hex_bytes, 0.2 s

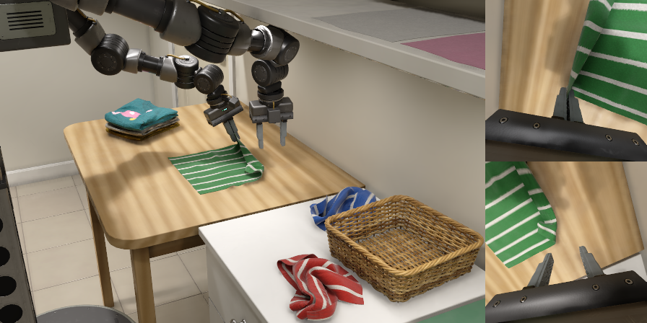R 67 576 1429, 2 100 8, 99 -4 17, 50. L -39 652 1670, 35 93 5, -85 34 -41, 2. Camera 691, -1 40 91, 100 2 0

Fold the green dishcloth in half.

7F17F38BB8008008028A98057FF801800801802FEF
